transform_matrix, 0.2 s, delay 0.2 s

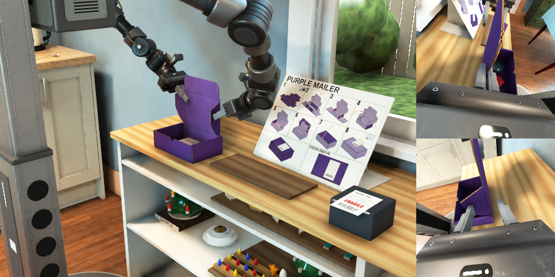R 503 -203 149, 0 87 -50, 100 0 0, 53. L 511 -5 165, -1 -85 -53, -100 1 1, 3. Base. Camera -579 -1349 634, 62 71 -34, 75 -66 -1
right matrix: -0.001 1.000 0.002 0.503 0.501 -0.002 0.865 -0.203 0.865 0.002 -0.501 0.149; gripper: 0.053
left matrix: 0.002 -1.000 -0.007 0.511 -0.532 0.005 -0.847 -0.005 0.847 0.006 -0.532 0.165; gripper: 0.003
base: 0.000 0.000 0.000

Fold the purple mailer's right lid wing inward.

right matrix: 0.006 1.000 0.006 0.495 0.500 -0.008 0.866 -0.173 0.866 -0.002 -0.500 0.149; gripper: 0.036
left matrix: 0.001 -1.000 -0.009 0.510 -0.532 0.007 -0.847 -0.006 0.847 0.006 -0.532 0.165; gripper: 0.000
